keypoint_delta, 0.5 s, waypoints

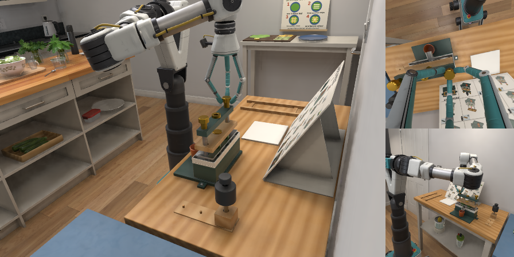R 82 333 863, 0 100 0, 95 0 32, 25, tips 0 -19 199, 16 9 199, -17 9 199. Base. Camera 539, -3 44 89, 100 8 0

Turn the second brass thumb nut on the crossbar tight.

R499500500526500466478499533t500497500i503502500m498501500 B500500500
